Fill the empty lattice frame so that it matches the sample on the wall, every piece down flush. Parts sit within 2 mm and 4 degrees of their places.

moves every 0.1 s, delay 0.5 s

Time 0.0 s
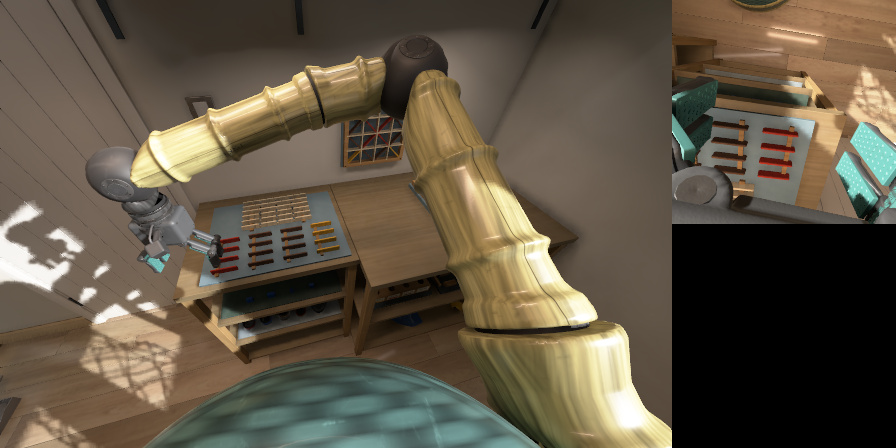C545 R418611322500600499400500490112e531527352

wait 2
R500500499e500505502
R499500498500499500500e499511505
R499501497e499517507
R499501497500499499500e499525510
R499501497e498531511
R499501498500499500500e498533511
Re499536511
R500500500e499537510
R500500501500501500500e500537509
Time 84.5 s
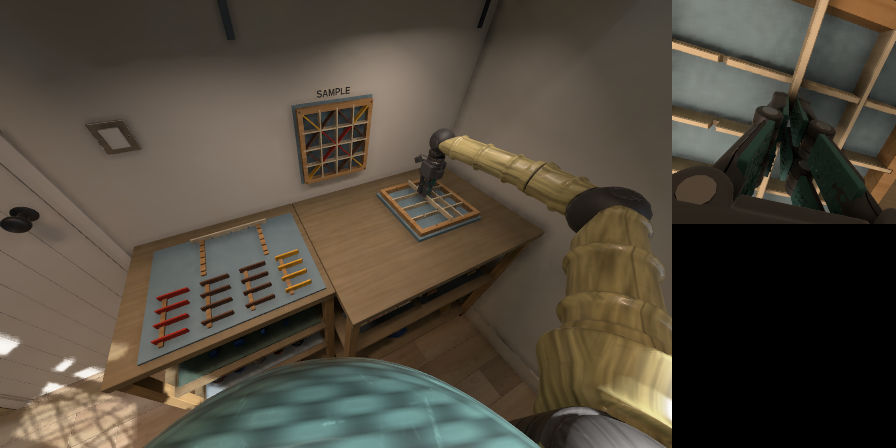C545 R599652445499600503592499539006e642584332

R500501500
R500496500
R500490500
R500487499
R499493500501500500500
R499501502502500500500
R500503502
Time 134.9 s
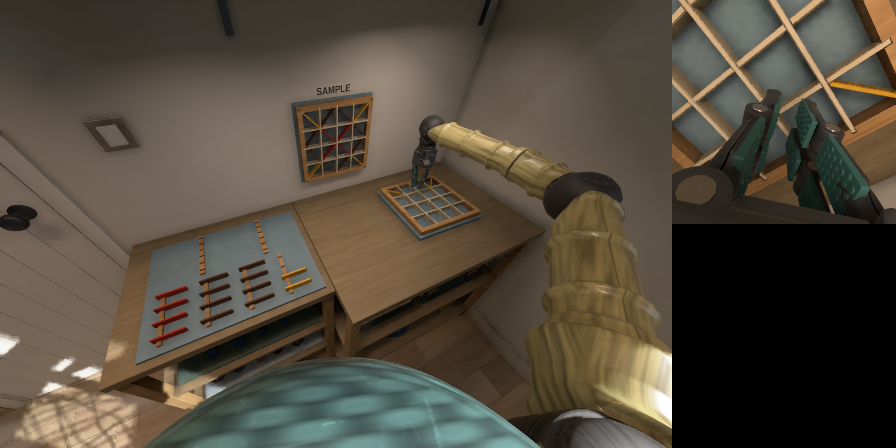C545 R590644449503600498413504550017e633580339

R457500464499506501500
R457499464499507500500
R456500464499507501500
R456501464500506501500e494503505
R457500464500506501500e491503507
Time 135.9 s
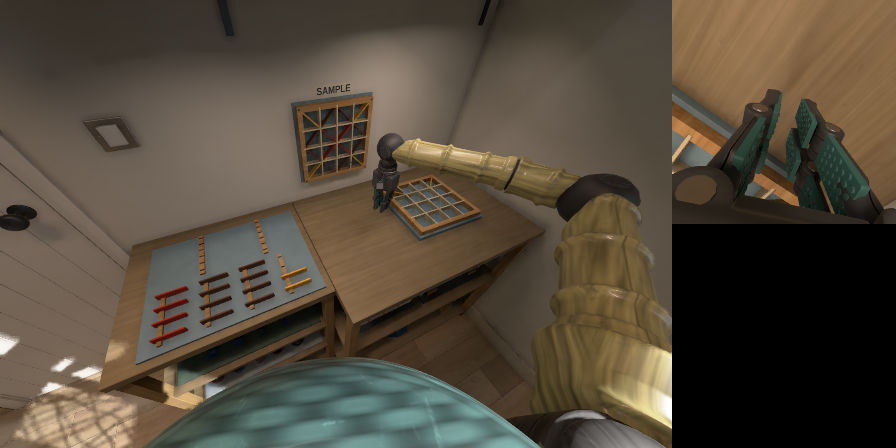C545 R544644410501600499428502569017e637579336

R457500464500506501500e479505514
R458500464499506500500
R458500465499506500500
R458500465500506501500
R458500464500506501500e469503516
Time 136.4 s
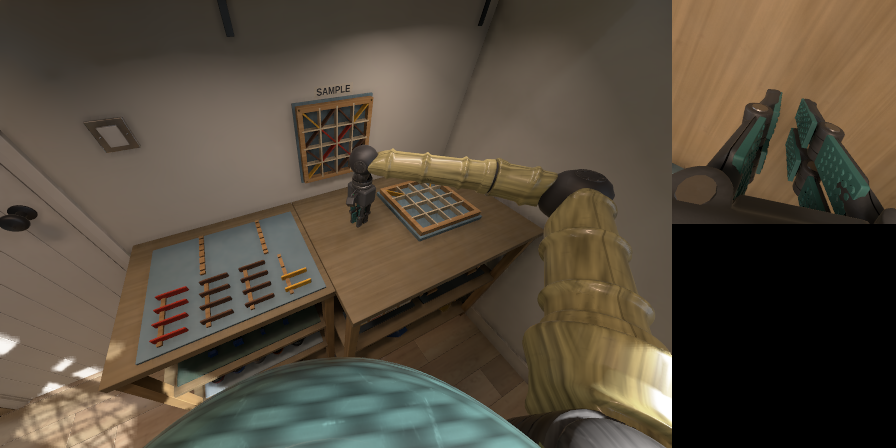C545 R521644391501600499436502577017e629579342

R458500465500506501500e466504516
R458502465500506501500e463503516
R458504465500506500500e461502516
R460507466500506500500
R464512470500505501500
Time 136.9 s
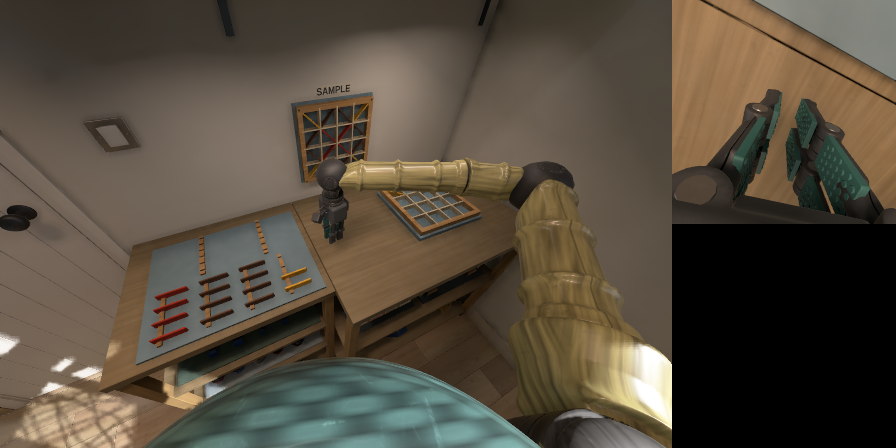C545 R498644372501600499445501584017e615580351

R474516478500504501500e473514507
R488517489e487514503
R497513497
R500506499
hold
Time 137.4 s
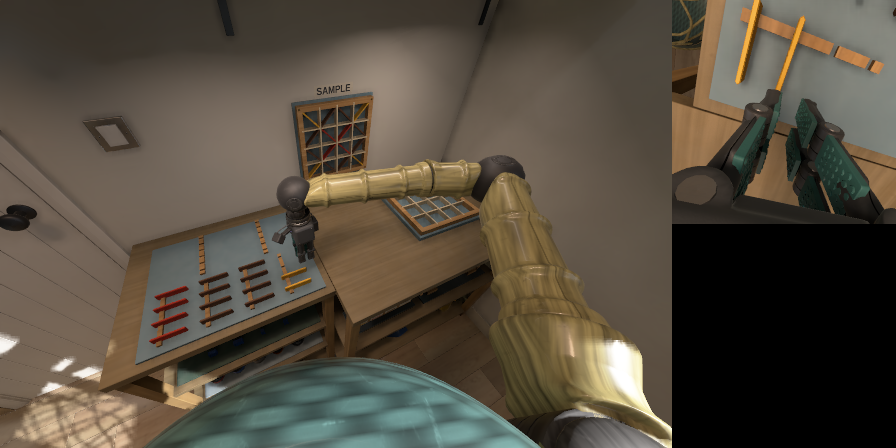C545 R475645353501600500456501590017e594580359

hold
R500500500
R500503500
R499507500
R498510499
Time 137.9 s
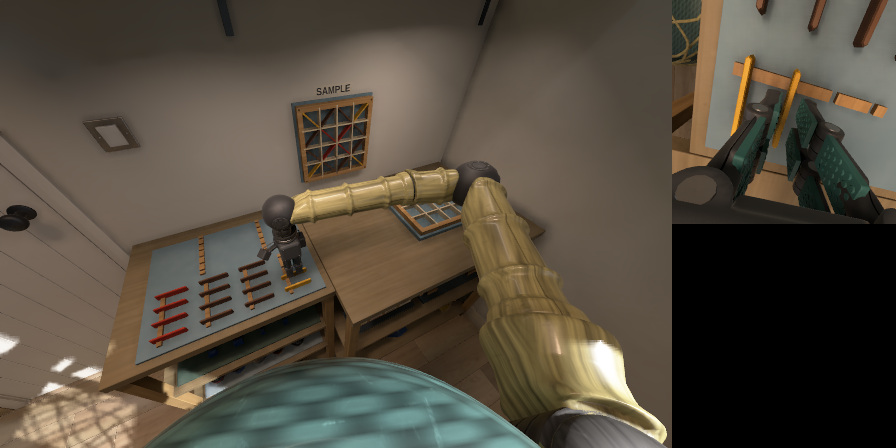C545 R468653347500600500459500591017e586585361

R498510499
R499508500
R500504500
R500502500
R500501500500500500483
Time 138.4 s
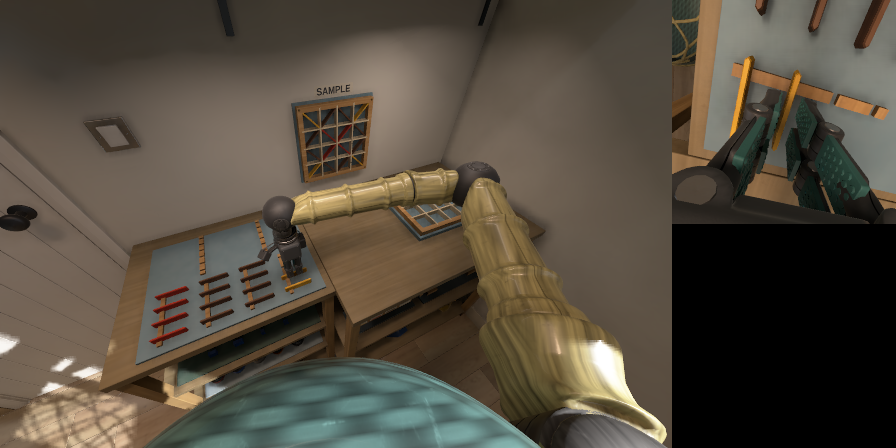C545 R468654347500600500459500591017e586586361

R500500500
hold
hold
hold
hold
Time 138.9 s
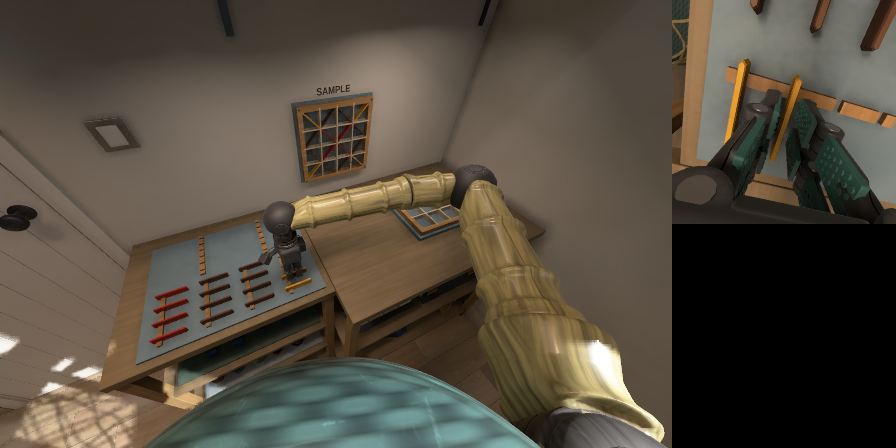C545 R467658347500600500459500591017e586588361

R500496500
R500491500
R500482500e501494500
R503475501
R516472507500497500500
R529473514500494500500
R540480519499493500500e542490488
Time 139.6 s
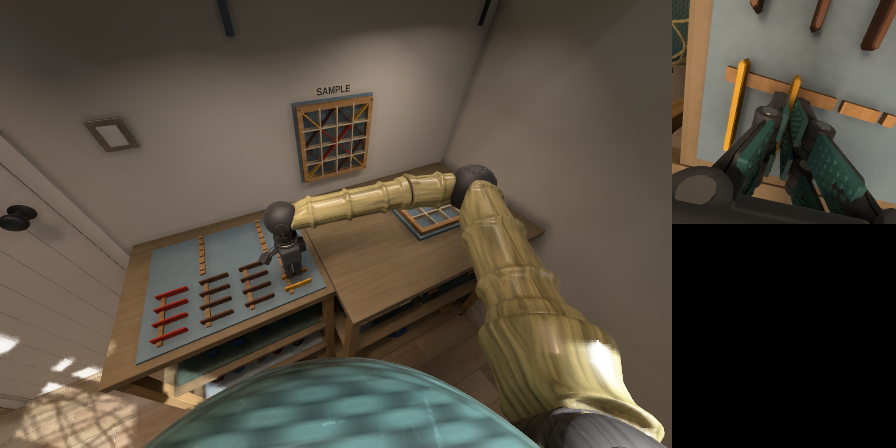C545 R467657347500600500459500591006e586588361

R545488521499492499500e545496484
R547494523499492499500
R548497523500492499500
R548498523500491499500e545500478
R547499523500491500500
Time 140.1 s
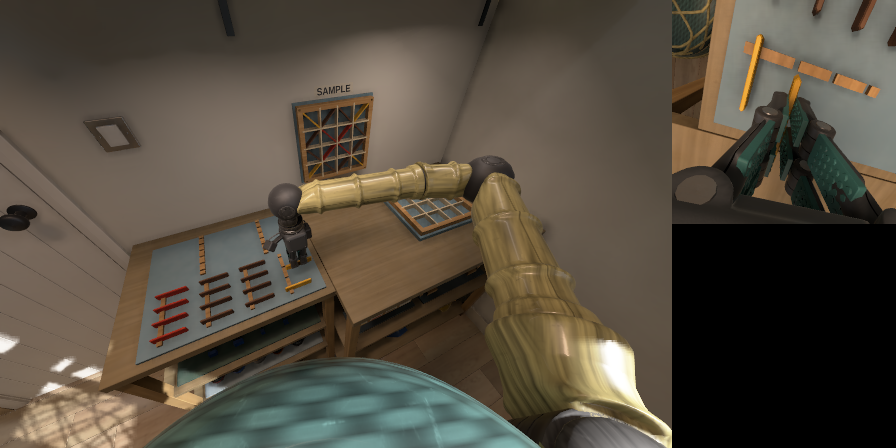C545 R474644350499600500455500589006e594580360

R547500523500492499500
R548501522500492499500
R547499522500491499500e533501476
R547499523500491499500e531502476
R547500523500492499500e529500476
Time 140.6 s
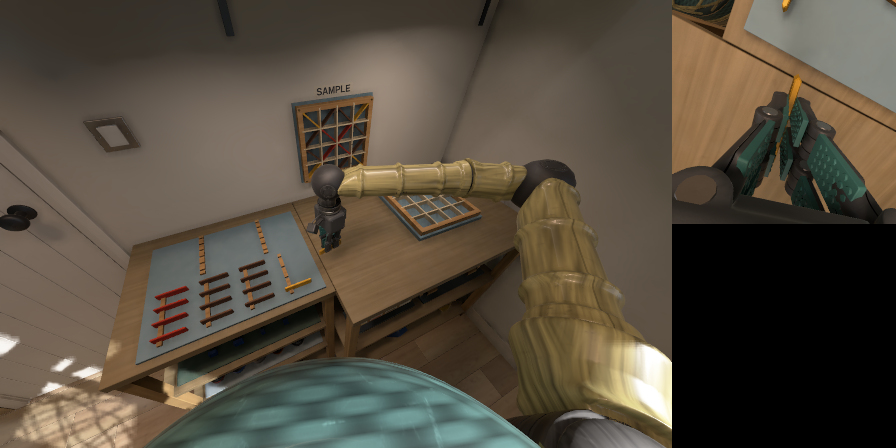C545 R500641362500600499441501581006e619579349

R547499523500492499500e526500477
R547500522500492499500e526501476
R548500522500491499500e522500478
R548500523500491499500e520501479
R547499523500492499500e517499481
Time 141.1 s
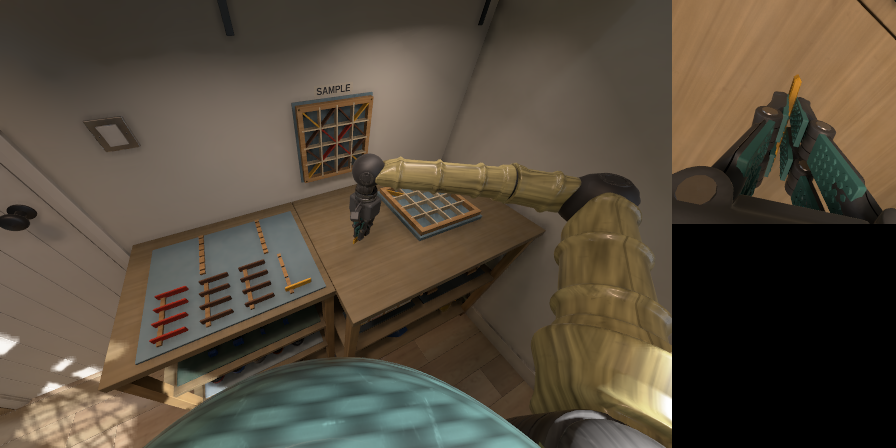C545 R526640374500600498429502570006e638578335

R547501522500492499500e517501481
R547500523501491499500
R547502522500491499500
R546504522500492499500
R542507521500493499500
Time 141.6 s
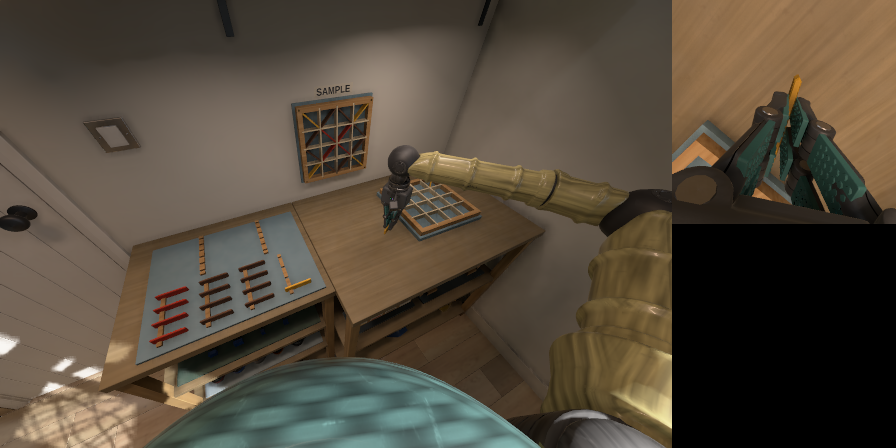C545 R552641387501600498418502558006e652579322

R535511517500494499500e507505491
R521514510501496499500e505507495
R508514504501498500500e502506497
R501508500
hold
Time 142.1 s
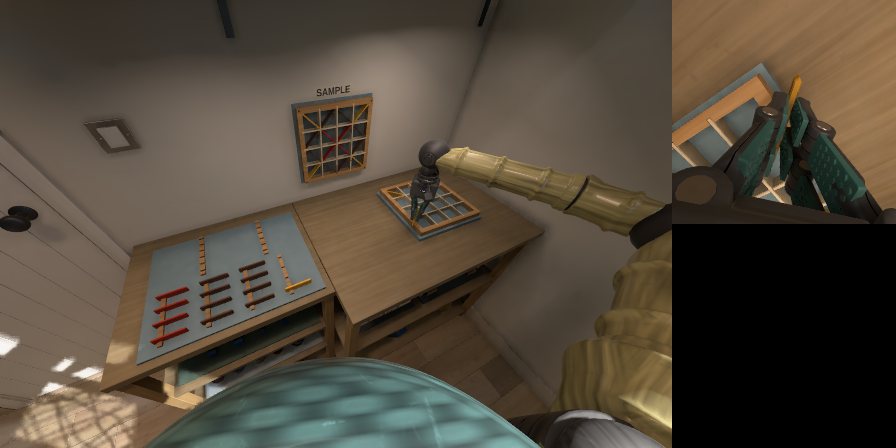C545 R579643399502600497410503544006e659580313

hold
hold
hold
hold
R498499500
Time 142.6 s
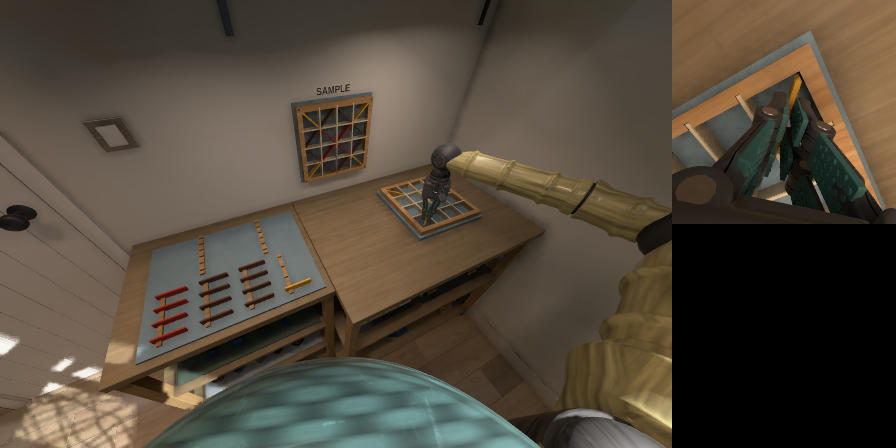C545 R589648404502600498407503538006e661581310

hold
hold
R499499500
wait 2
R500502500
R500504499
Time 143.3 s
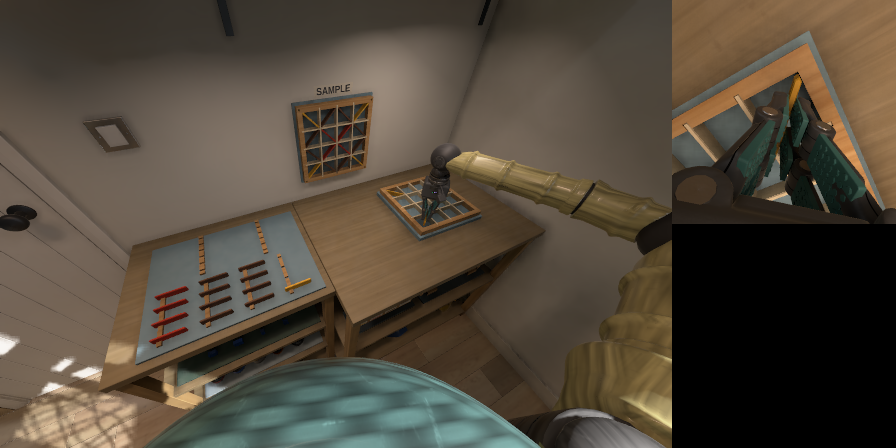C545 R589648404502600498407503538006e661581311

R499505499
R499504500
R499503500
R500504500
R500505499
R499507499
R499507499
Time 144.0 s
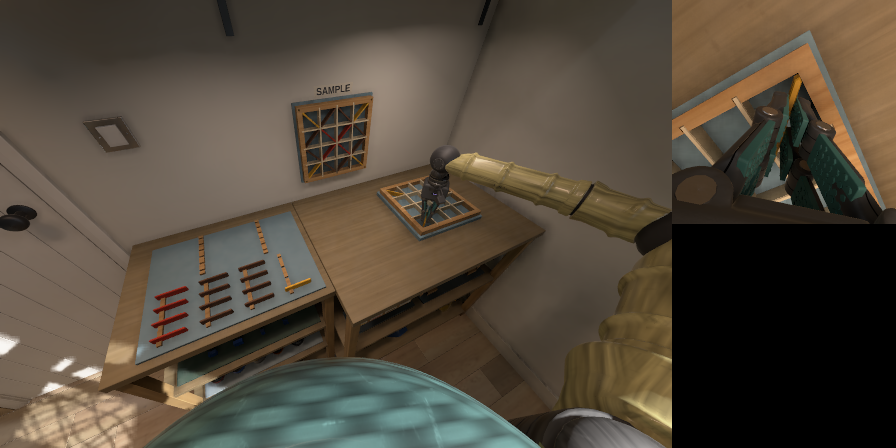C545 R589650404502600498407503538006e661582311

R499507500
R499506500
R500505500
hold
hold
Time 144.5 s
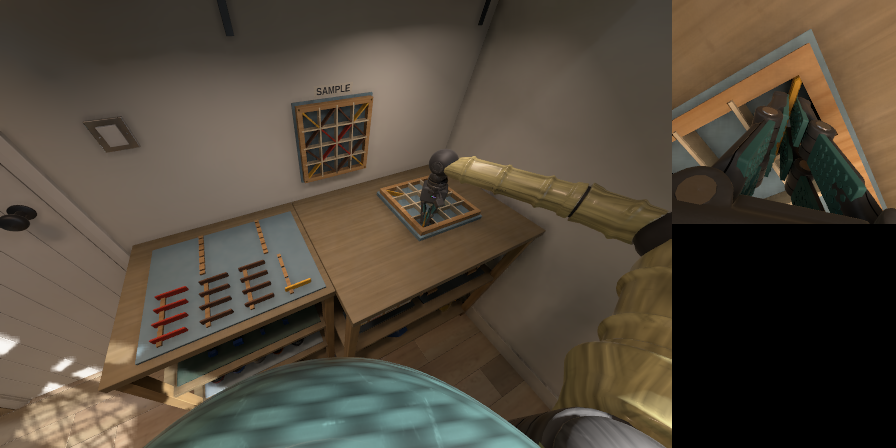C545 R589653404502600498408503538006e661582311

hold
hold
R499501499500500500510
R499501499500500500504
R499495500
R499487500
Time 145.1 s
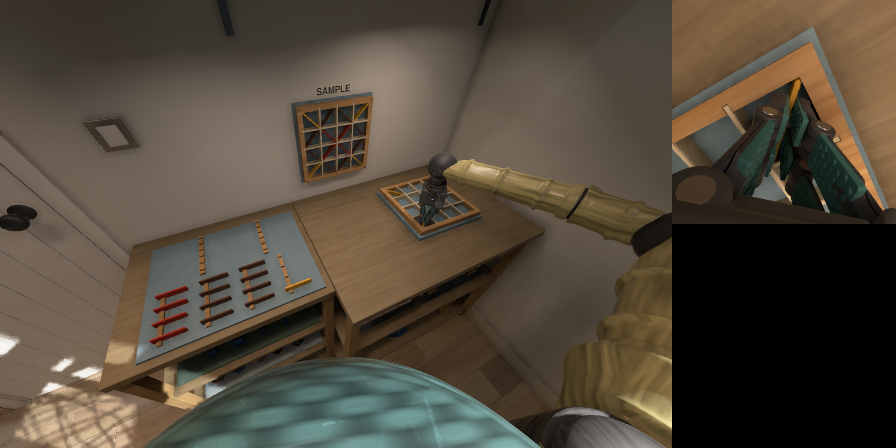C545 R589655404502600498407503538006e661583311

R495479497500501500500
R488476493500502500500
R476479486500504500500e498497504
R463485479500507500500e496500506
R455490474500508500507
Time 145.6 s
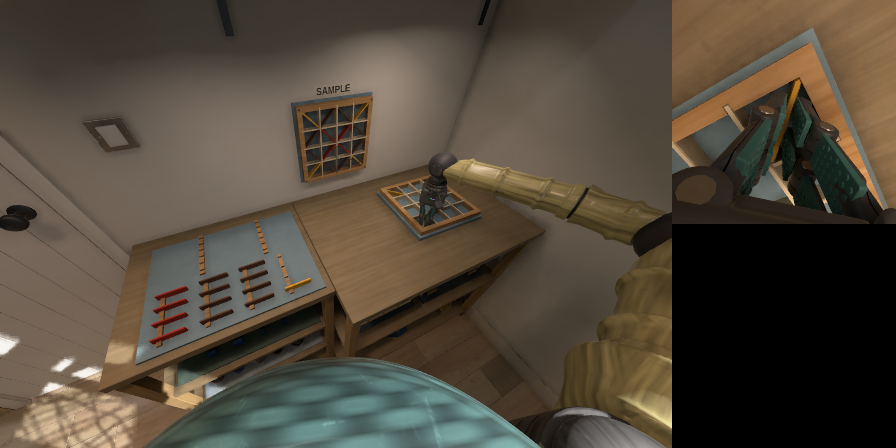C545 R589654404502600498407503538010e660583311

R452494472500509500500
R451497472500509500500
R452499472500509501500e487501516
R452500473500509501500e486503517
R452500472499509501500e482502520
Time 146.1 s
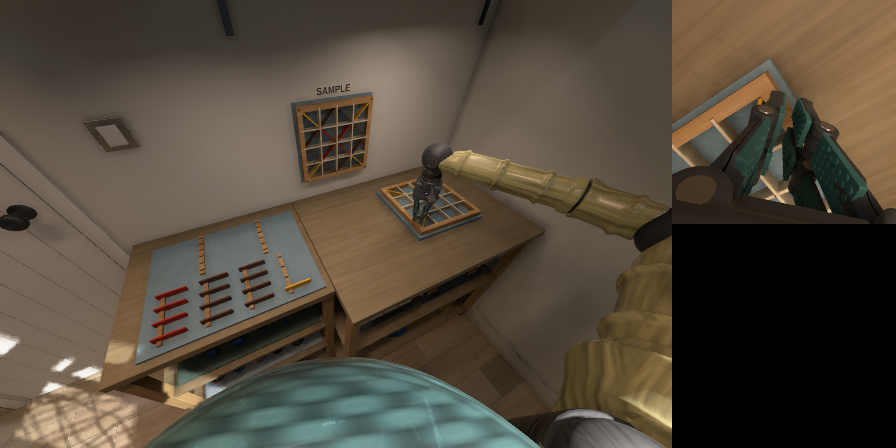C545 R576644397502600498411502545010e660580312

R451499472499508501500e480501522
R451499472500508501500e477501523
R452500472500509501500
R452501472500509501500
R452500473500509500500e471502526
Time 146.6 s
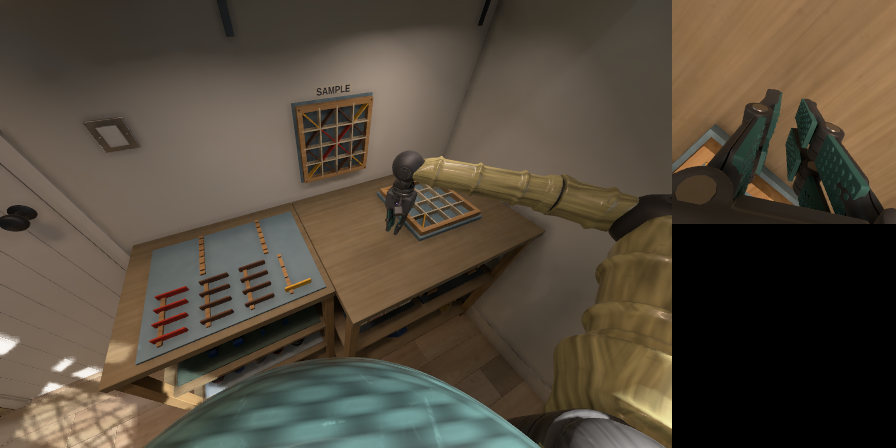C545 R550643382502600499420502560017e653580320

R452500472500509500500
R452500472500509501500
R452499472500509501500
R452500472500509501500e459503526
R452501472500509501500e456505525
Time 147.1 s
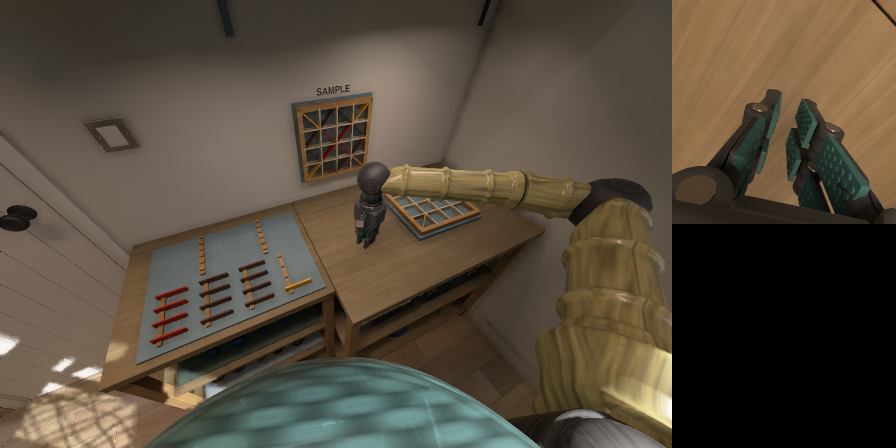C545 R524643367501600499431501572017e640580333

R453502472500508501500e453503524
R453503472500508500500e452504522
R455507474500508500500e452506520
R459512476500508501500
R470515482500506501500
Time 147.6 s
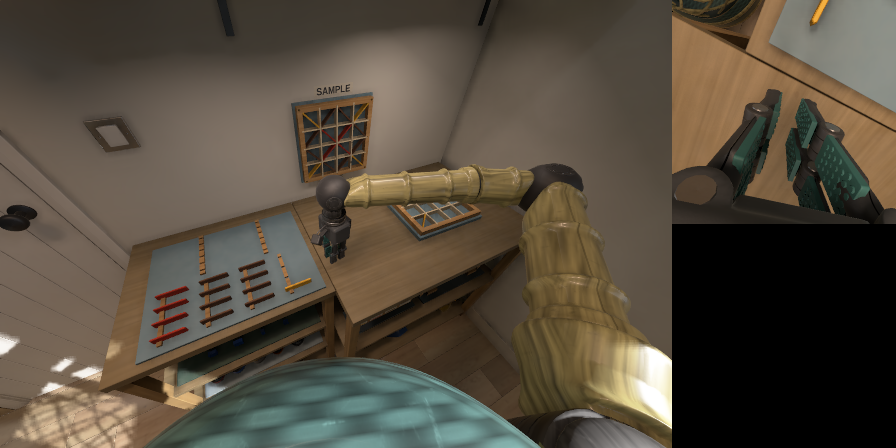C545 R498643352500600499444501583017e620580348

R485516491
R496514498e496512500
R500506500
hold
hold
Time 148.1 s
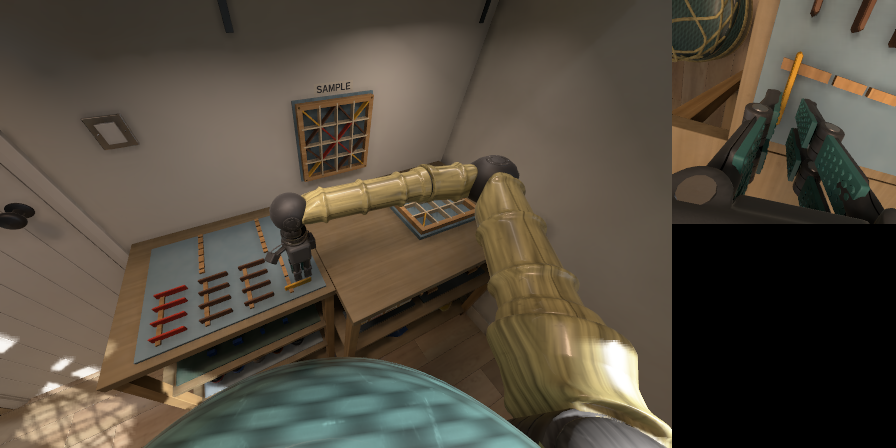C545 R474646338500600500458500591017e594581359

hold
R500500500
hold
R501501500
hold
